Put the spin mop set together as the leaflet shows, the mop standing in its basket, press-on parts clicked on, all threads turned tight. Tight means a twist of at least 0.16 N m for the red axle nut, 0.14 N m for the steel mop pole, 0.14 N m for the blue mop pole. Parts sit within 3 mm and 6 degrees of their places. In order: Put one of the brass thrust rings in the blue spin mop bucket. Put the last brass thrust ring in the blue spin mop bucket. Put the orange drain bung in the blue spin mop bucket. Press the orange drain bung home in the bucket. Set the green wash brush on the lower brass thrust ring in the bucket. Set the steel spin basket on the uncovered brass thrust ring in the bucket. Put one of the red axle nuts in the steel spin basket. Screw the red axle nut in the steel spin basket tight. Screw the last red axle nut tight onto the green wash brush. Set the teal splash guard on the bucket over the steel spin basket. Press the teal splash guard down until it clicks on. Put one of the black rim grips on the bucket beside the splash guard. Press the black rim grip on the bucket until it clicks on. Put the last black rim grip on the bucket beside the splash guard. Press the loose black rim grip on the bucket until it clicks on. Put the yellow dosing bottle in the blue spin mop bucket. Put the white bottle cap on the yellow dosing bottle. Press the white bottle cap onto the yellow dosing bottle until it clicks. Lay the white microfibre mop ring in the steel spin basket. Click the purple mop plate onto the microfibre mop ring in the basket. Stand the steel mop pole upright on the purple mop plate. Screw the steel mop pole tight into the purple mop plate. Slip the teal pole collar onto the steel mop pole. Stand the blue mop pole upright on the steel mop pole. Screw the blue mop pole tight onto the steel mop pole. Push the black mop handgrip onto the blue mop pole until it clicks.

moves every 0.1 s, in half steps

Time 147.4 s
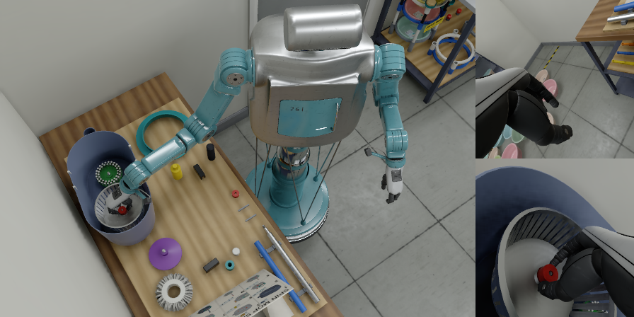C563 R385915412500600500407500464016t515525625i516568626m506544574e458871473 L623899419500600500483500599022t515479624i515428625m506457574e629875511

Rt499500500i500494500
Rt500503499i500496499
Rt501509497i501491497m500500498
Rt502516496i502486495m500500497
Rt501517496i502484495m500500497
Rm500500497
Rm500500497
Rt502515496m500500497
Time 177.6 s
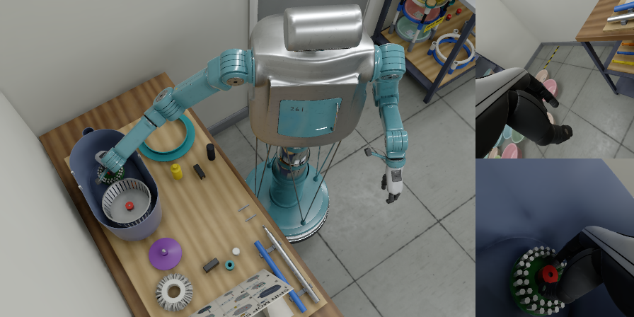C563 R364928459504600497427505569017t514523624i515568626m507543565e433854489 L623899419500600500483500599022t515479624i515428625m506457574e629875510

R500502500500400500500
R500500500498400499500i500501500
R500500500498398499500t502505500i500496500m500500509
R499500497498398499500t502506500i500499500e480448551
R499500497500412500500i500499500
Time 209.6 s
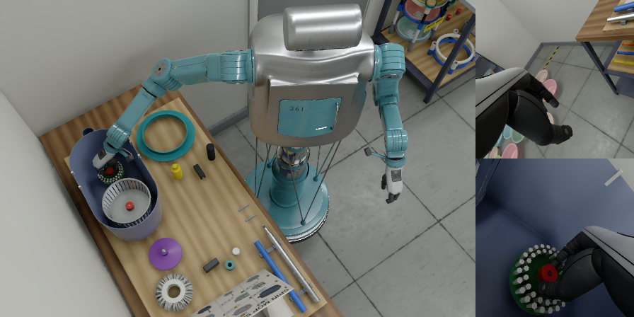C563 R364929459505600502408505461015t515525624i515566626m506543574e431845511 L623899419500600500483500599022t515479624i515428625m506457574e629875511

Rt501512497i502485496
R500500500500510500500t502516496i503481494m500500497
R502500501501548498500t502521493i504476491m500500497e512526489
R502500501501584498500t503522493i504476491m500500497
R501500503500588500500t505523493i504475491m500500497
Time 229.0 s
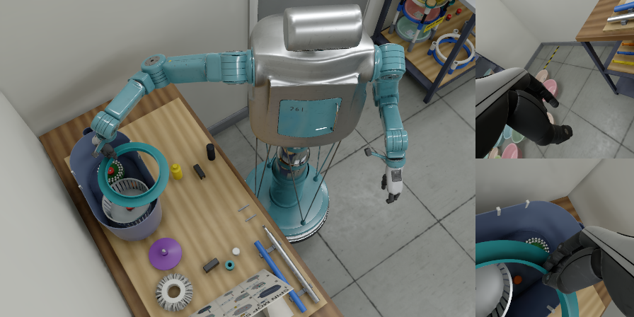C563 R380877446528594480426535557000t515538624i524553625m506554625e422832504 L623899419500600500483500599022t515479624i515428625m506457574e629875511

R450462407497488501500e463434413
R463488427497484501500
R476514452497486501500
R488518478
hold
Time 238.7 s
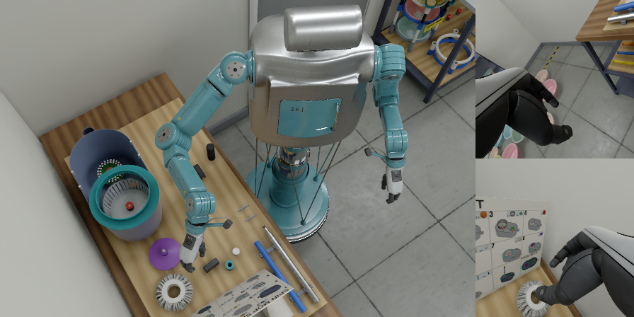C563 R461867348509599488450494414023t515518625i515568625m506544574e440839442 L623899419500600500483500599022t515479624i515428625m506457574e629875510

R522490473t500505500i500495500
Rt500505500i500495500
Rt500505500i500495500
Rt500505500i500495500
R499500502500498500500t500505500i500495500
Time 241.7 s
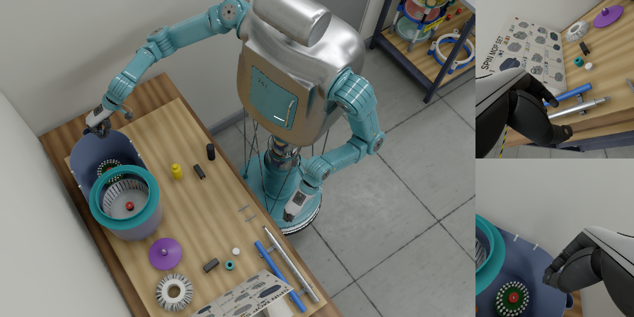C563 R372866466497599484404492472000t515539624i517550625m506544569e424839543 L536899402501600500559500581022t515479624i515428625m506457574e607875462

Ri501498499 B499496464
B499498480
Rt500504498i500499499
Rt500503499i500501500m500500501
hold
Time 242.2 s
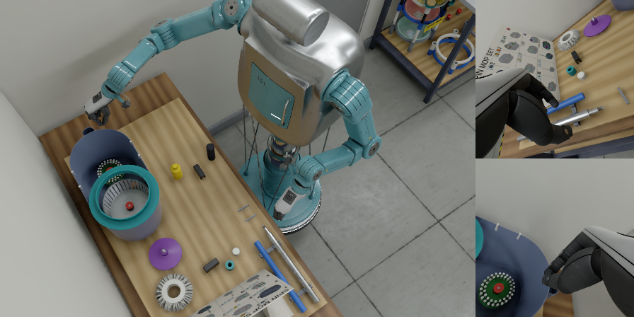C563 R370866475496599485403492477000t515537624i518548625m506544569e427839552 L531899403500600500563500578022t515479624i515428625m506457574e603875458

Rt500505499i500501500
Rt500505498
Rt500504498
hold
Rt500505499
Rm500500499
hold
Rt500504498
Ri500502500
Rm500500501
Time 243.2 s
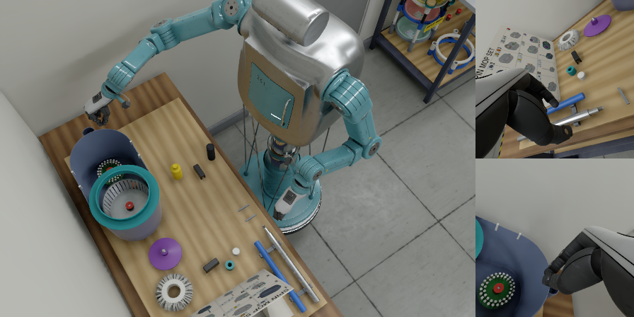C563 R370866475496599485403492477000t514537624i518548625m506544569e427839552 L531899403500600500563500578022t515479624i515428625m506457574e603875458

R499500497m500500501 L491498499500504500500t500496500i500503500
R500504488502496501500m500501500 L467490496499516502500t500495500i500504500
R501506477501492503500m500500499 L442482491498528503500
R499508471501490503500 L419474486498538503500t500496500i500504500
R500508467502488504500i500502500 L401470485497544505500t500496500i500504500
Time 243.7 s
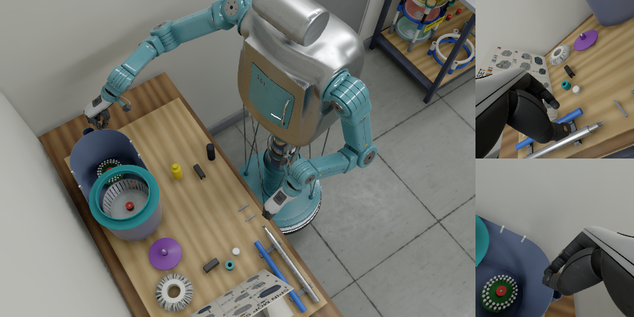C563 R370867471495599485404491473000t514537624i518548625m506544568e427840549 L519895401499600499576502565015t515474624i515431625m506457574e597877448

R500510462502488504500 L393468486496544507500
R501512458501486506500 L389468489496540507500t500496500i500504500
R500514455503484507500i500502500 L387468492498532506500t500496500i500504500
R498516451503482507500i500502500 L386468496498524506500i500504500
R498518451503480507500i500502500 L387470499497516508500t500496500i500504500
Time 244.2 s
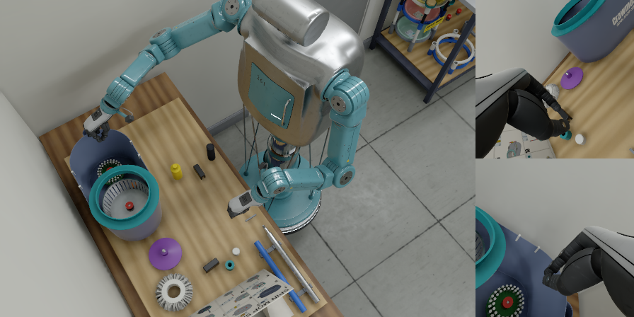C563 R370870459492599487410487459000t514537624i518548625m507544568e427840541 L489887398494600497593507536007t515469624i516437625m506457574e574874429

R498520451501480506500t500503499i500502500 L387472502497508508500t500496500i500504500
R498516451500480507500i500502500 L386474504498502506500t500496500i500504500e416470468
R499516452500480507500i500502500 L385474505498500506500t500496500i500504500e428454449
R499514452500480507500i500502500 L385478505497498508500t500496500i501504500e435442442
R501512451500482507500i500502500 L385484505497496508500t500496500i501505500e434434447
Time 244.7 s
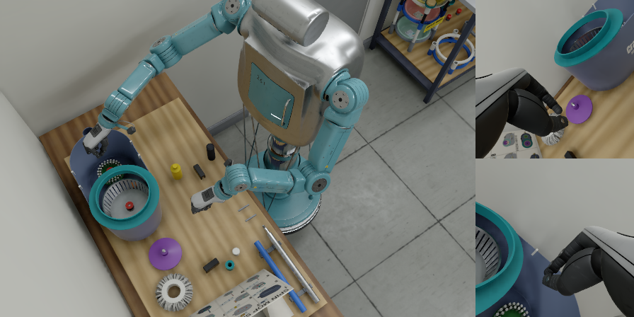C563 R369875446489598487420483443000t514537624i518548625m507544568e428839531 L458880399488599496594512533000t515463624i516442625m506457574e552864419

R501512453501484506500i500502500 L386488504498496506500t500496500i501505500e427432458
R501512458501486506500i500502500 L385490503499496509500t500496500i500505500e417440490
R501516465500488504500i500502500 L383494502499496509500t500496500i500504500
R501518472500490504500i500502500 L385498503497496508500t500496499i500504499
R500524481501494503500i500502500 L391504507498496506500t501491497i502510497m500500497e409432535
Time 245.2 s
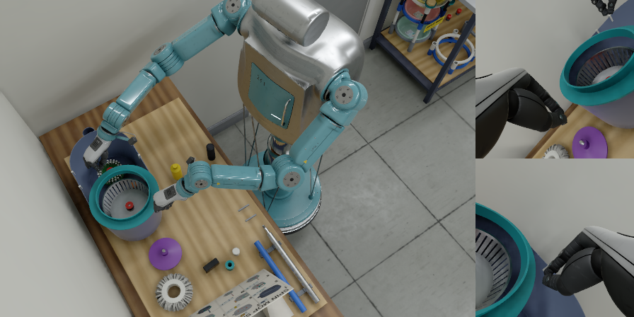C563 R370879436486598486428480433000t514537624i518548625m507544568e431838522 L427878399484598493592518536000t515459625i516447626m506457574e529847418

R501526487499496502500i500502500 L409514506498496506500t500494498i501507498e421424531
R501528491i500502500 L440534502t500495499i501505499m500500497e444440528
R502524497i500502500 L469544500m500500497e464464527
Ri500502500 L488530500m500500497e482486517
R500504500502500501500i500502500 L496510500t500496498i500503499e496496507
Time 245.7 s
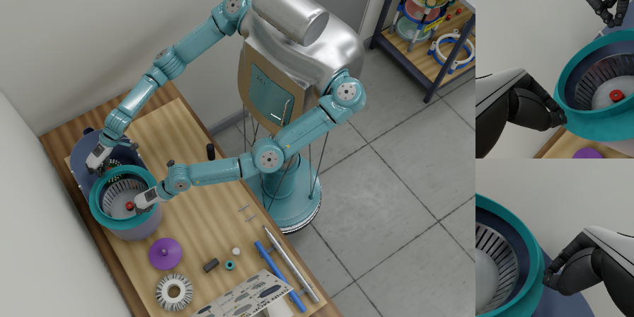C563 R370885434485598485430479432000t514537624i518548625m507544568e432839519 L413884400481598492591520537000t515460625i517449626m506457569e515834425

Ri500502500 Li500502499m500500501e502500501
Ri500502500
Ri500502500 Lt500496499i500501500m500500502
Lt500496499i500499500m500500502
Lm500500502
Lt500495498i501502499m500500501
Lt500497499i501500500
Li500499500m500500501
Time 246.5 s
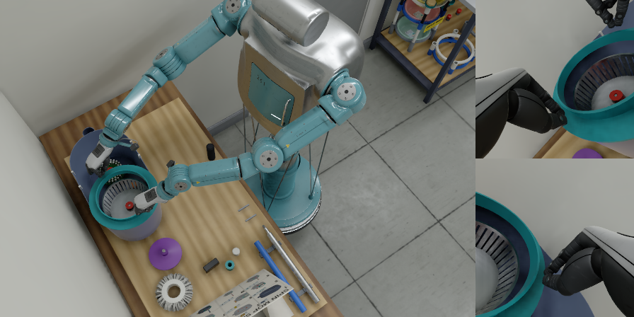C563 R370885434485598486430479432000t514537624i518548625m507544568e432839519 L413885400481598492591520537000t515461625i517450625m506457573e515834425

hold
hold
hold
hold
hold
Lt500497499
Li500498500
hold
Rt501504499
hold
hold
Rt500504499
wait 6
Li500498500
Rt500503499
Ri500502500
hold
hold
hold
hold
hold
R500512500 L499512502499500502500
R499524502 L501522503
R500528500 L501526503
R500524500498500499500 L500524500
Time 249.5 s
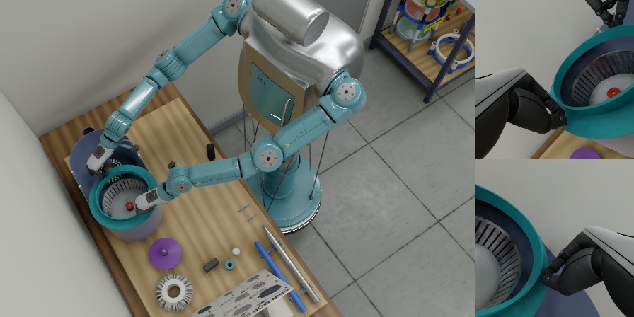C563 R370889434485598486430479432000t514537624i519548625m507544568e433840518 L413889400480598492591521537000t515461625i517450625m506457573e515834426

R501518498 L500520500e490490508
R500516500 L500516500e491488506
R498522499t501507497i501498498 L501522498t501495498i501501499
R497528501t502511496i502493496m500500498 L499526497t501492497i501505498m500500498
Ri501493496m500500497 Lt501491496i501506497m500500497
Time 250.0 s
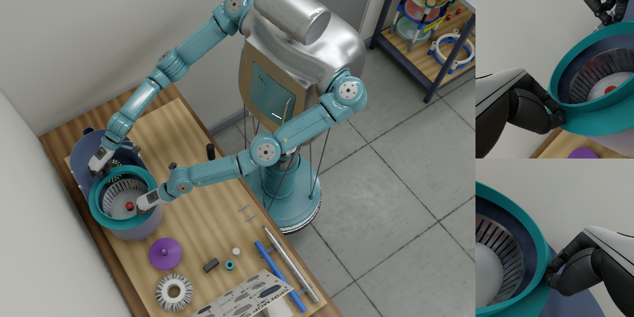C563 R370891434485598484430478432000t513540622i520548625m507544568e434840517 L413890401479598492590522536000t514460624i518450625m506457572e512832429

Ri501494496 Li501506497m500500497
R494524498t502509497m500500497 Lt502490496i502507497m500500497
Rt502508497m500501498 Lt502489495i502507496m500500497
Ri499495497m500501498 Lm500500497
Rt502506498i498493497 Lm500500497
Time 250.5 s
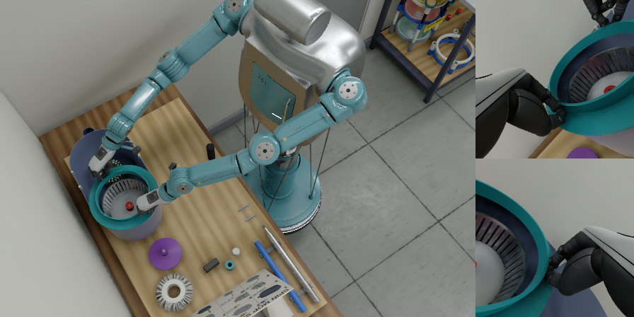C563 R370891434485598484430478432000t513543621i522549624m507544564e434840517 L413891400480598492590522537000t514458622i521452625m506457567e512832429

R494522498i498492497 L499522497t501490497m500500497
R494524498t503507499 L498524496t502489497i499507497m500500497
Rt503508499i499491497 Lt502488497i499508497m500499498
Lm500499498
Rt504508499i499489496 Lt502488497i499510496
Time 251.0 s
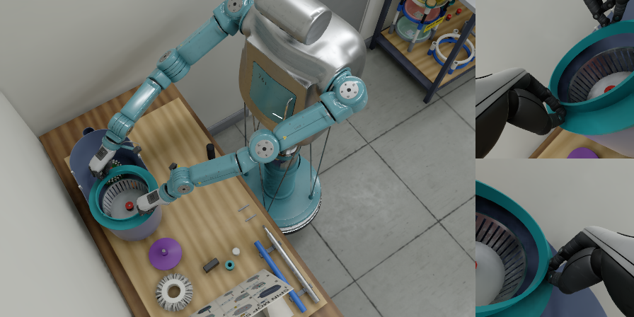C563 R371891434485598484430478432000t512544621i521550625m507545563e434840516 L413891400479597492590522536000t514457622i521451625m506456564e511831430

Rt504508498 Lm500499499
Rt504509498 Lt503488497i499511496
Ri499488495 Li499512495
R491524499 L498522496
R493516500i499487495 L498514496t503489496
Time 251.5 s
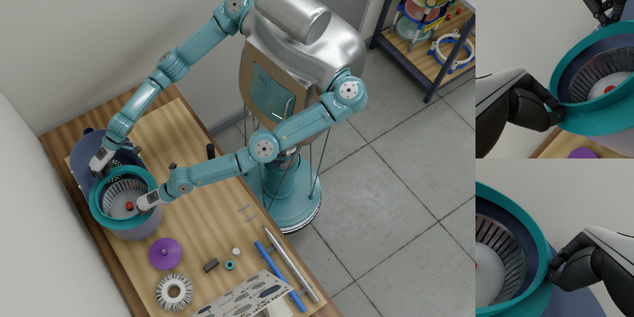C563 R371891434485598484430478432000t512545622i519550625m507545563e434840516 L413891401479598492590522537000t513455623i520450626m506455563e511831430

Rt505510497 Lt504488496i499513494
R492516502
Rt505503500i501497499m500500501
Rt505500500i501500500m500499503 L500514496
Rt504498501i500502501m500499506 Lt505488496
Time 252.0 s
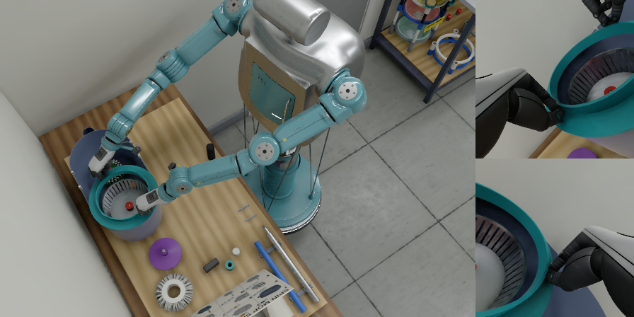C563 R370891433485598484430478432000t511543623i517550625m507544564e434840517 L413891401480598492590522537000t511455623i517448626m506455563e512832429

Rt504499500i501500500m500499507
R497504498500500500500t504506498i502492497m500500504 L497504498500500500500
Rt504510496i503488495m500501498
R497504498t503506497i501493497m500500497
Rt503506498i499497499m500500497 Li502514495
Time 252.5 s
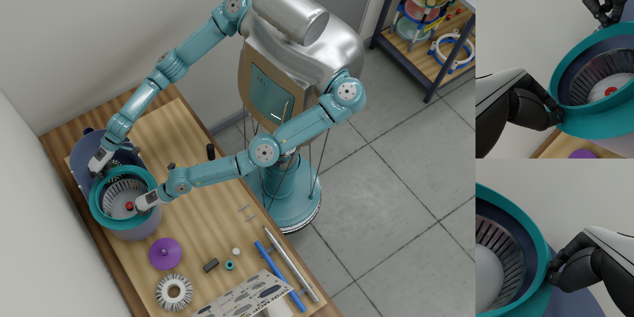C563 R370891433485598484430478432000t511543622i521546624m507544568e434840517 L412890400479598492590522537000t510455623i517449625m506455563e512832428

Rt503506497i499497498m500500498
Rt504510497i500493497m500501498
R497486505501498498500t504505498i500494497m500500499 Lt506492498i502509497
R493464512502492497500t503491502i497507501m500499504 Lt506496499i501505498m500501503
R495454530505482496500t503479503i496520502m500500506 Lm500501505
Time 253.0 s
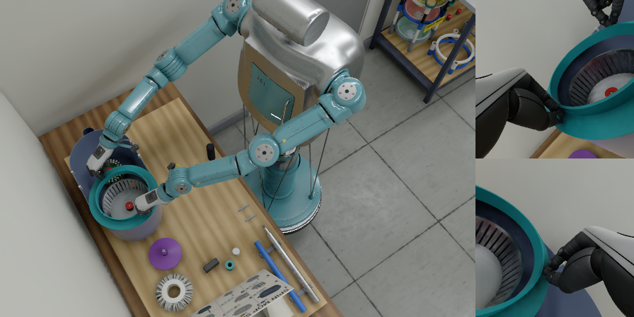C563 R369887434487598485431480430000t512543622i521549625m507544566e433839518 L412890400479598492590522537000t510456624i517449625m506455563e512832428

R503462554510470492500t503477502i497524501m500500506 Lt505496499m500501506
R535480557510474492500t502484501i497519500m500500505 Lt505500501i499500500m500500506
R575494545506488494500 Lm500500505
R602504537504498498500i498502499 Lm500500504
R611506535504502498500 Lt505492498i501509497m500500501
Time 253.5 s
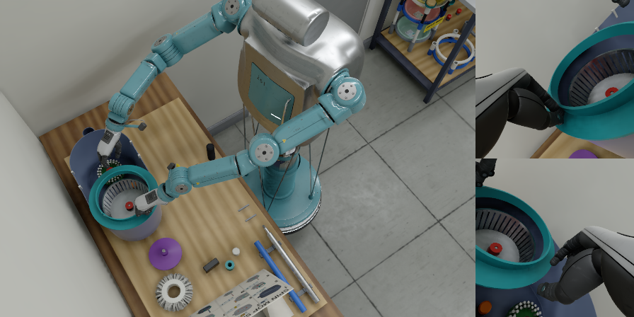C563 R383882447493599489442487419022t515521624i516573625m507543574e429843538 L412890400479597492590522536000t511456624i516448626m506456572e512832428

R611506535 Lt505491497i502511496m500500497
R611506535502502497500e512520555
R611510535503504495500 Lm500500497
R610516532503506495500 Lt506490497i502511496m500500497
R608526528503508495500 Lt506489496i502512495m500500497
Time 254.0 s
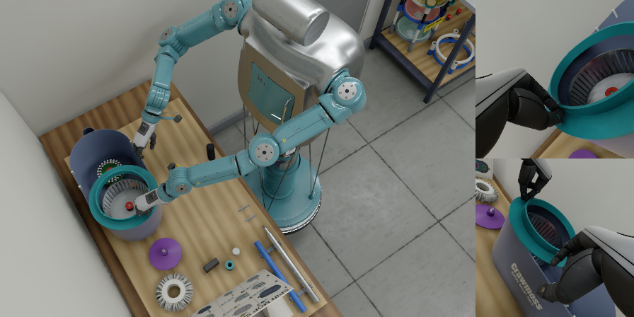C563 R413884456494599492440490421022t515521624i515572625m507543574e434850552 L412890400479598492590522537000t511456624i517449626m506456568e512832429

R606536527505510496500 Lm500500497
R599548523505512496500 Lm500499497
R593562518505516496500 Lt506487496i502514495
R584576513505518496500 Lm500499498
R573586508505520496500e554548489
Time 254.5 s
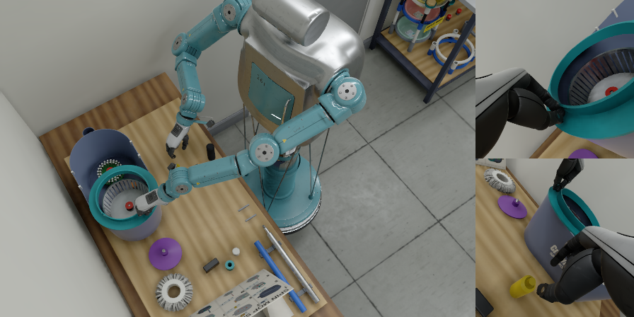C563 R439899462497600496430495429022t515521624i515572625m507543574e445862554 L412890400479598492590522537000t511455624i518449626m506455564e512832428

R562594504503524495500e555544485 L499504502t505494498i500508497
R549598498503524495500 Lt505498500i499503499m500501503
R536590495505522496500 Li499504499m500501505
R525574494504518498500 Lt505492498i500509497
R514548497501512498500 Lt505493498m500500501
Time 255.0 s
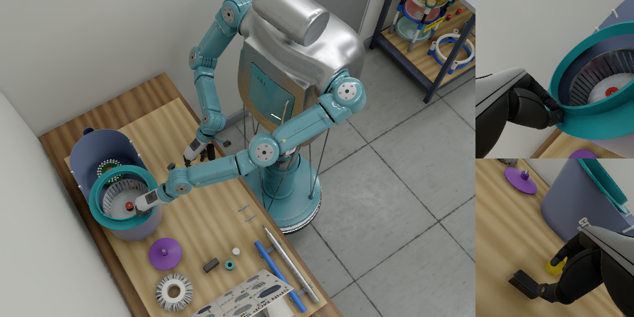C563 R451922462500600500417500445022t515521624i515572625m507543574e459872549 L412890400479597492590522537000t511456624i517449626m506456568e512832429

R506520499 Li501509497
hold
hold
R499504502 Li501508497
R497520501500498500500 Lt505494498
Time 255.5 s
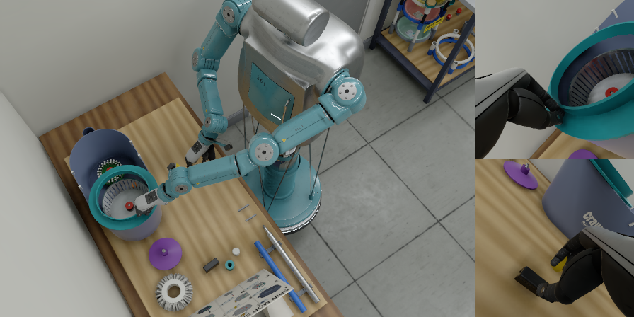C563 R452925462500600500416500446022t515521624i515572625m507543574e460872548 L412890400479598492590522537000t510456624i517449625m506456567e512832429

R497538501 Lt506497499i501504498m500500501
R500542500500498500500 Lt505501500i500499500m500500503
R500538500t500502500i500499500 Li500499500m500501505
R500534500t500504500 Lm500500505
R500530500t501509499i501494499m500500498e502500494
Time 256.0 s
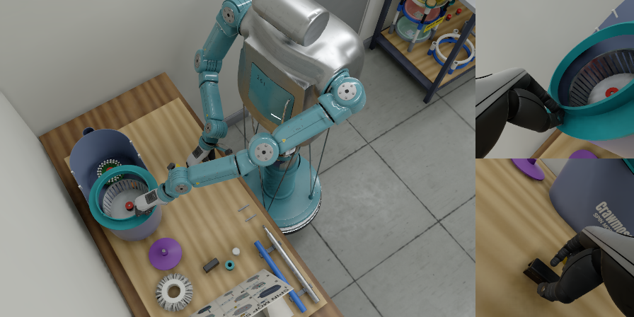C563 R452936462500600500416500445019t515523624i516571625m507543574e463874548 L412890400479597492590522537000t510458624i517450625m506456572e512832429

R500518500t500501500i500501500m500500501 Lm500500502
Rt500505499i500495499m500500499
Rt499497501i499502501m500500501 Lm500500501
hold
Rt500500501i500501501 Lt505499501
Rt500505500i500496500
Rt500507500i500495500
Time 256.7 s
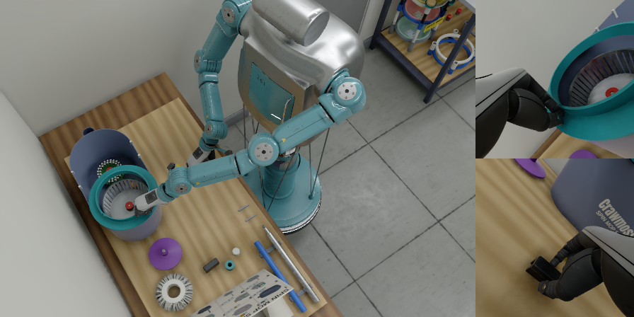C563 R452937462500600500416500445015t515526625i515569625m507543574e462873547 L412890400479597492590522537000t510457624i517450625m506456574e512831429

Rt500506500i500495500
Rt500505500i500495500
Rt500503500i500495500
Rt500505498i500494498
Rt501511496i502489496m500500497
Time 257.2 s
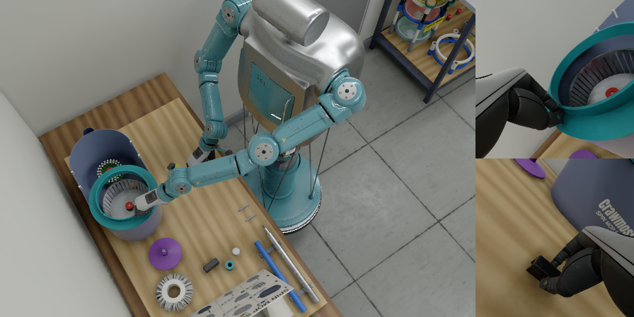C563 R452937462500600500416500445008t515531625i515564625m507543574e462873547 L412890400479597492590522537000t510457624i517449625m506456574e512831429

Rt501517494i502485495
Rm500500497
Rm500500497
Rm500500497
Rm500500497
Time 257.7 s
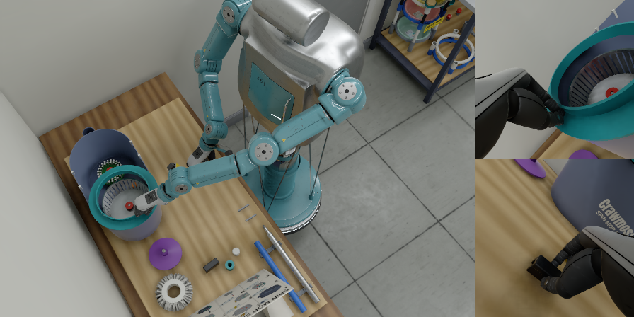C563 R452937462500600500416500445006t515532624i515564625m507544569e462873547 L412890400479597492590522537000t510457624i517449625m506456574e512831429

R498496499
R498476499m500500497
R493452500
R477438502
R461428501m500500497
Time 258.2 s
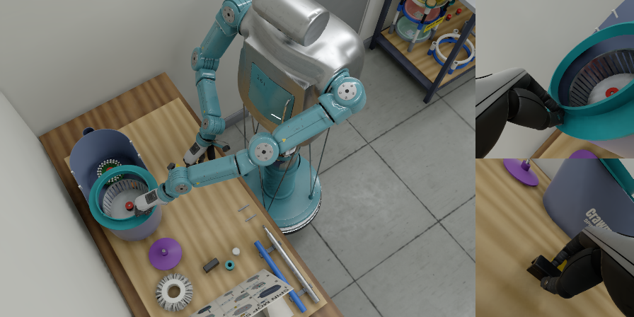C563 R448926462500600500416500445006t515532624i515564625m507544566e460872549 L412890400479597492590522537000t510457624i517449625m506456574e512831429

R444420502500502500500
R430414505502504501500e448470503
R420414506503504499500m500501499e444464502
R415418507501504498500e448462503
R409426509500506500500e453462503
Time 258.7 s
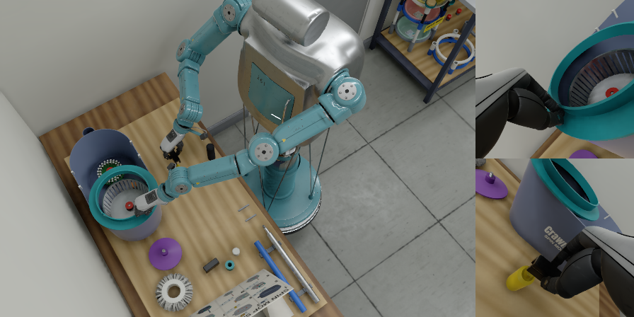C563 R428904464500600500415501448007t515532624i515564625m507544563e447864550 L412890400479597492590522537000t510457624i517449625m506456574e512832429

R404430510500506500500
R403432507500504500500
R404430506
R408428503500498500500
R415434500500496500500
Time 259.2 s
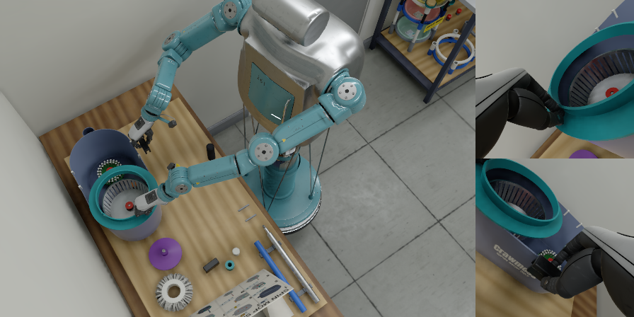C563 R403885465501600500414501449007t515533624i515564625m507545563e436853549 L412890400479597492590522537000t510457624i517449625m506456574e512832429

R434472499500496500500
R456510498499496502500
R479518499
R493508500
hold
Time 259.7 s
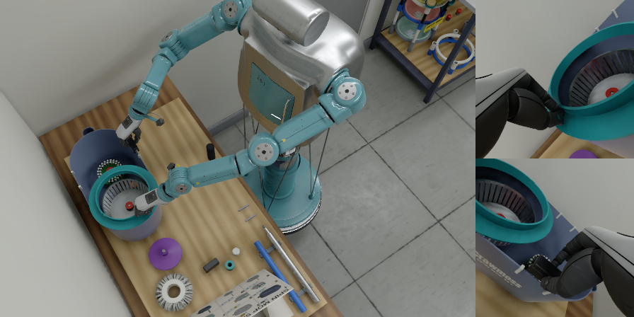C563 R395885465500600500415500447007t515533624i515564625m507545563e433850548 L412890400479597492590522537000t510457624i517449625m506456574e512832429

R500500500
R500502500
R502512501498498499500
R504524500496498500500
R503528502
R502526501
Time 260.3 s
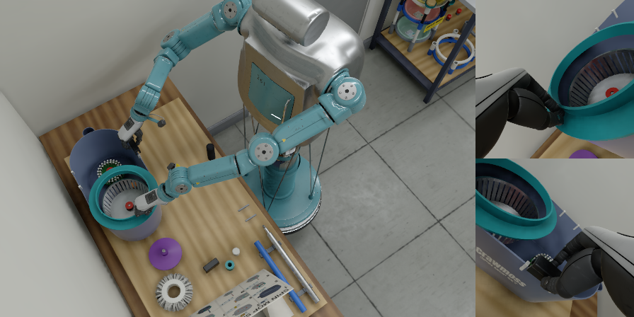C563 R396890465500600498416499446007t515533624i515564625m507545563e435852550 L412890400479597492590522537000t510457624i517449625m506456574e512832429

R500526500
R500524500
R500514500
hold
R500502500t502514496i503485495
hold
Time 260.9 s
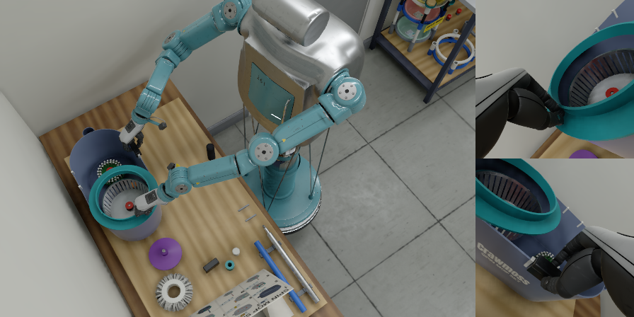C563 R396893465500600498416499446006t515533624i515564625m507545563e436853550 L412890400479597492590522537000t510457624i517449625m506456574e512832429

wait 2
Rt501507498i501492498
Rt499500500i499500500
Rt500499500i500501500
Rt500498500i500501500
Rt500498500i500502500
Rt500497500i500502500
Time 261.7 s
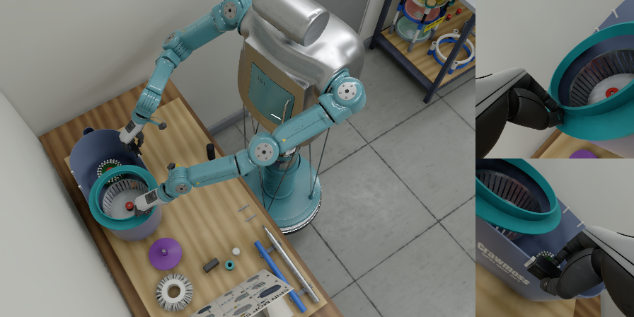C563 R396893465500600498416499446011t515530624i515567626m507545563e436853550 L412890400479597492590522537000t510457624i517449625m506456574e512832429

Rt500496500i500504500
Rt500496500i500502500m500500501
Rt501496500m500499505
Rm500498507
Rm499498507
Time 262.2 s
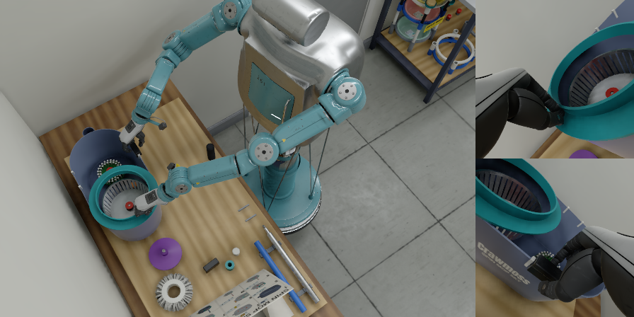C563 R396894465500600498416499446016t515525624i515570626m507543568e436853550 L412890400479597492590522537000t510457624i517449625m506456574e512832429

Rt500499500m499500506
R498492499m499501505
R498480499m500500502
R498472499m500501502
R499472497
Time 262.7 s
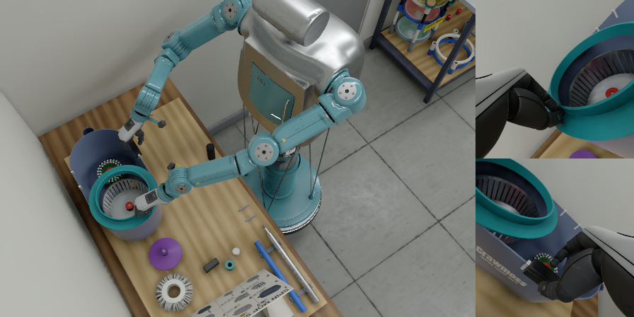C563 R396889465500600498416499446017t515524624i516570626m506543573e435852550 L412890400479597492590522537000t510457624i517449625m506456574e512832429

R498480496
hold
R500498500
hold
Rt500505500i500495500
hold
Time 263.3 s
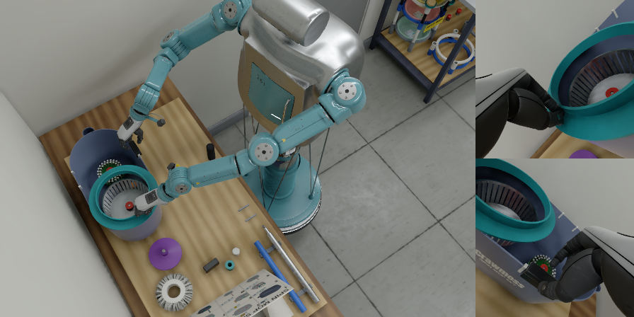C563 R396887465500600498416499446016t515525624i516569626m506544574e434851549 L412890400479597492590522537000t510457624i517449625m506456574e512832429

Ri500495500
Rt500504500i500494500
Rt500504500i500495500
Ri500494500
Rt500504500i501494500
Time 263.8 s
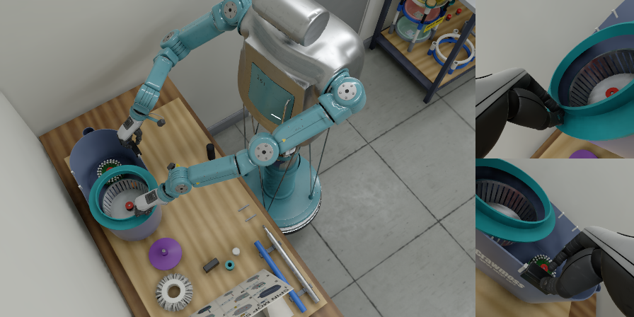C563 R396887465500600498416499446005t515532624i516561626m506544574e434851549 L412890400479597492590522537000t510457624i517449625m506456574e512832429

Rt500504500i501494500
Rt500504500i501494500
Rt499504500i500494499
Rt499504500
Rt500504500
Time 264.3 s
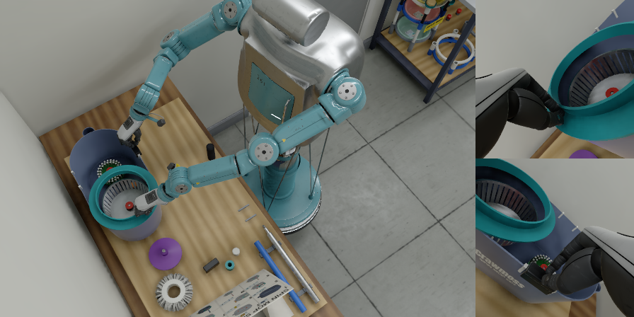C563 R396887465500600498416499446000t515537624i517552625m506544574e434851549 L412890400479597492590522537000t510457624i517449625m506456574e512832429

R498506499t500504500
R498512499t500505500i500499500
R500518500t501504499i501497499
R500520500t501509497i502490497m500500497
R500526500t502515494i503484494 Lt505499500i500501500
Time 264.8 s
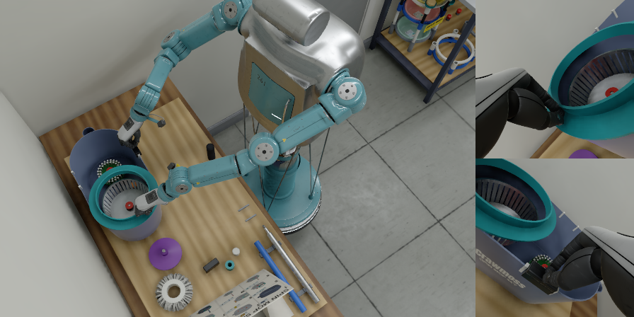C563 R396888465500600497416498446000t515540625i517551625m506544574e435852549 L412890400479597492590522537000t510457624i517449626m506456574e512832429

R499532502t502516494i502484494m500500497 Lt505496499i501504499
R497534501i502485493m500500497 Lt505493498i501507498m500500499
R496534502i500486494m500500497 Lt505490497i501511496m500500497
Rt503515494m500500497 Li501511496
Ri503487494m500500497 Lm500500497
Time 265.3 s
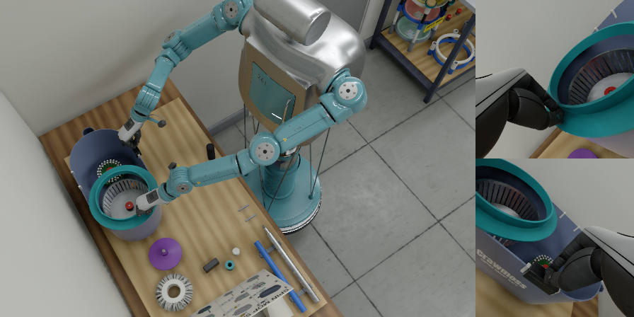C563 R396889464500600497416498446000t513541624i517549625m506544569e435852549 L413890401479597492590522537000t510456624i517449626m506456572e512832429

R496534502t503514494i503487494m500500497 Lt506492497m500500497
Ri502488494m500500497 Li502510497m500500497
R494524501t503513494i497494496m500500497 Lt505498499i501504499m500500497
R492510502i497498499m500500497e495496504 Lt505499499i501502499
R492500502t503507497i497500500m500500499 Lt504501500i500499500m500500501
